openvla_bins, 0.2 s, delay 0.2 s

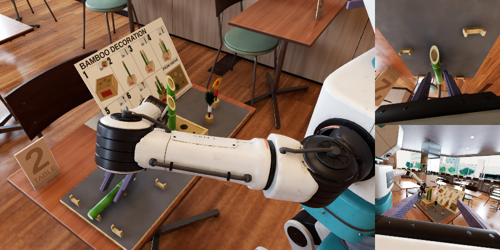R 531 -335 937, -98 18 -10, -19 -64 74, 128. L -207 183 855, -47 85 24, 80 52 -29, 40. Base. Camera 1464, 0 -74 -67

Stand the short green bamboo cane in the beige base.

128 128 128 128 128 128 255 128 129 129 128 128 128 79 128 128 128
